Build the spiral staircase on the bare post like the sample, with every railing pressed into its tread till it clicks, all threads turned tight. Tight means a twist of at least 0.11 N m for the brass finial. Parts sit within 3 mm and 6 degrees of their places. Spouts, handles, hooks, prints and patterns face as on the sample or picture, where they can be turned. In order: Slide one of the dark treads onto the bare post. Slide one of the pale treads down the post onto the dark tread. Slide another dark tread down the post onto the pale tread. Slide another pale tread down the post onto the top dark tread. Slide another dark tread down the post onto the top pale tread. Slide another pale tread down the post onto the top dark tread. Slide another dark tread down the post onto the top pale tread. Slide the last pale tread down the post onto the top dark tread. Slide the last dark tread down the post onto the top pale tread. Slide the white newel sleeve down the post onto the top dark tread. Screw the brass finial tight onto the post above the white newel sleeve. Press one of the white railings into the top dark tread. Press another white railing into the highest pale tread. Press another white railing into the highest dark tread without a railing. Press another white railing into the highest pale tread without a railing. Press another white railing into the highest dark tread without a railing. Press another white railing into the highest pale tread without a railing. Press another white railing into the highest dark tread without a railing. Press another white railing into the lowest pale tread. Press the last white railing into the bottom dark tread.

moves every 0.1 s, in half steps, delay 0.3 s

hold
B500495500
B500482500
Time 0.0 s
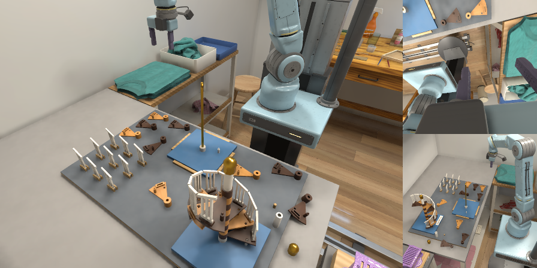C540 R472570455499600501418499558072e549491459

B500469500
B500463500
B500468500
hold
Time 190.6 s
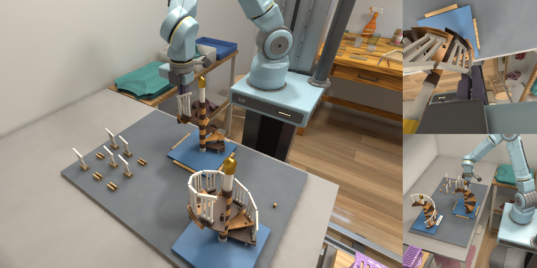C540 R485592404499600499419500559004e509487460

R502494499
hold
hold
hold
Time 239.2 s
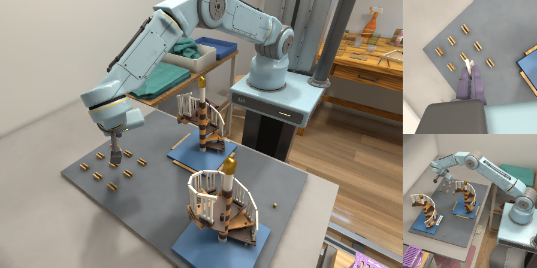C540 R442604377477585548591501542003e504524407

R616502474501528497500
R620508479501526497500
R620510486500524500500
R618508501500522500500
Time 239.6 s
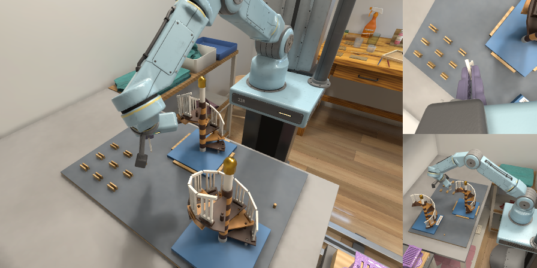C540 R467602372488585552598501520003e514517403

R614506519499520498500e533460510
R607500544499518498500e527448525
R594498566500514500500e527442535
R574502577500510500500e521450537
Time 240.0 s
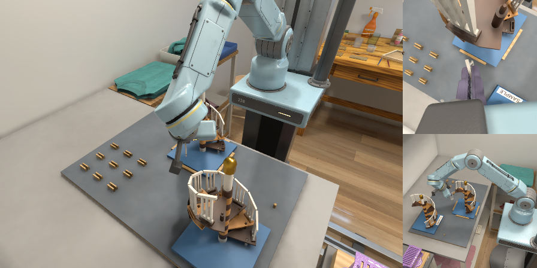C540 R492604370498585553600501503003e523510402

R555514577499508498500
R535530562
R520542542500502500500
R509542520
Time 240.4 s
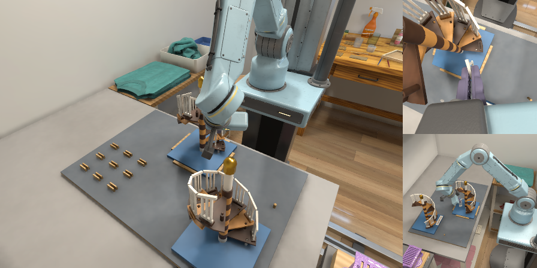C540 R511605384503585553600501493003e527500410

R505532509
R501518502
hold
hold
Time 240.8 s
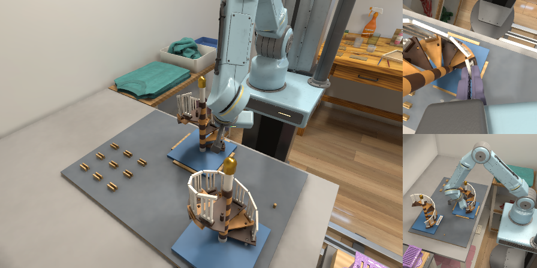C540 R516613392504585553600501491003e527502408

hold
R500504500
R500508500497500499500
R500510500
R501508502
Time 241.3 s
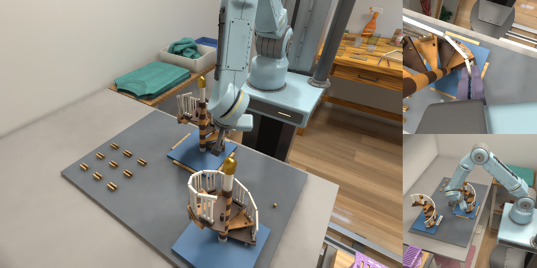C540 R516615392504585553600501491003e526502408

R502506499
R502506499
hold
hold
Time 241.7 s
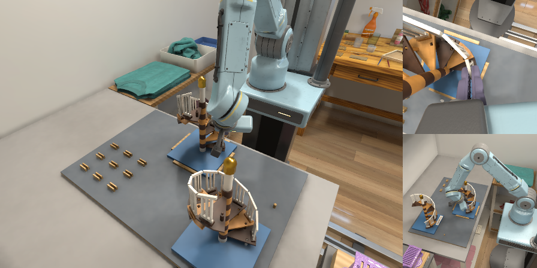C540 R516616392504586552600500491003e526503407

hold
R500506500
R500512500
R500516500
